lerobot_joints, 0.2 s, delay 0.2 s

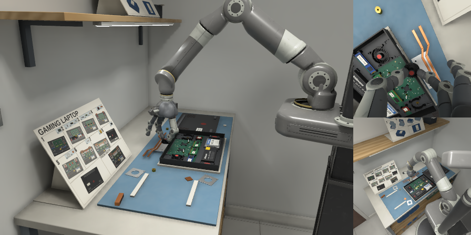R joints -11 47 -2 95 -9 45 15, 638 97 89, 0 0 -100, 95 -32 0, 20, tips 0 -21 176, 30 95 176, 0 22 178, -30 95 176. Torso joints 873. Base. Camera 40 1160 593, 43 -84 -32, -89 -46 2
{"j1.pos": -10.6, "j2.pos": 46.5, "j3.pos": -1.6, "j4.pos": 94.5, "j5.pos": -9.4, "j6.pos": 45.2, "j7.pos": 14.7, "grip.pos": 13, "thumb_x.pos": 0.0, "thumb_y.pos": -21.0, "thumb_z.pos": 175.9, "index_x.pos": 30.3, "index_y.pos": 95.2, "index_z.pos": 175.9, "middle_x.pos": 0.0, "middle_y.pos": 22.5, "middle_z.pos": 178.0, "ring_x.pos": -30.3, "ring_y.pos": 95.2, "ring_z.pos": 175.8, "t1.pos": 873.1, "forward.pos": 0.0, "left.pos": 0.0, "turn_left.pos": 0.0}

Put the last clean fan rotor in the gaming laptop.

{"j1.pos": 6.1, "j2.pos": 44.8, "j3.pos": 5.7, "j4.pos": 98.6, "j5.pos": -17.6, "j6.pos": 43.5, "j7.pos": -19.2, "grip.pos": 3, "thumb_x.pos": 0.0, "thumb_y.pos": -6.9, "thumb_z.pos": 170.3, "index_x.pos": 30.3, "index_y.pos": 94.9, "index_z.pos": 176.0, "middle_x.pos": 0.0, "middle_y.pos": -0.1, "middle_z.pos": 169.2, "ring_x.pos": -30.3, "ring_y.pos": 94.9, "ring_z.pos": 175.9, "t1.pos": 873.1, "forward.pos": -0.1, "left.pos": 0.0, "turn_left.pos": 0.0}
